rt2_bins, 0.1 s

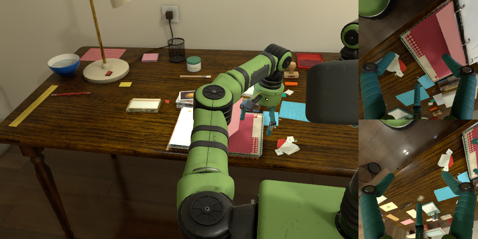R 545 -72 936, 0 0 -100, 0 100 0, 102. L 610 132 838, 0 12 -99, 7 99 12, 102. Camera -276 153 1490, 78 21 -58, 21 -97 -7

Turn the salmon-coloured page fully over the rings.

0 128 128 128 128 128 128 0 127 129 129 128 129 122 0
